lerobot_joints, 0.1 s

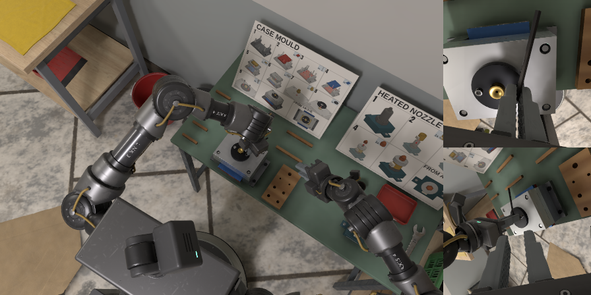R joints 112 60 -91 127 -51 14 15, 483 -193 297, 30 64 -71, -30 -64 -71, 18. L joints 117 -9 -126 84 -55 36 -21, 515 -4 144, -8 4 -100, -41 -91 0, 5. Torso joints 706. Base. Camera 82 -179 1347, 30 20 -93, 51 -86 -2
{"right_j1.pos": 112.4, "right_j2.pos": 59.8, "right_j3.pos": -91.1, "right_j4.pos": 127.0, "right_j5.pos": -51.4, "right_j6.pos": 13.7, "right_j7.pos": 14.7, "right_grip.pos": 16, "left_j1.pos": 117.2, "left_j2.pos": -8.6, "left_j3.pos": -125.8, "left_j4.pos": 84.0, "left_j5.pos": -54.8, "left_j6.pos": 35.5, "left_j7.pos": -21.4, "left_grip.pos": 4, "t1.pos": 705.8, "forward.pos": 0.0, "left.pos": 0.0, "turn_left.pos": 0.0}

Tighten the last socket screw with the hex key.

{"right_j1.pos": 112.3, "right_j2.pos": 59.8, "right_j3.pos": -91.2, "right_j4.pos": 127.1, "right_j5.pos": -51.3, "right_j6.pos": 13.5, "right_j7.pos": 14.6, "right_grip.pos": 16, "left_j1.pos": 117.4, "left_j2.pos": -10.0, "left_j3.pos": -126.5, "left_j4.pos": 83.7, "left_j5.pos": -54.9, "left_j6.pos": 35.7, "left_j7.pos": -35.2, "left_grip.pos": 4, "t1.pos": 707.3, "forward.pos": 0.0, "left.pos": 0.0, "turn_left.pos": 0.0}
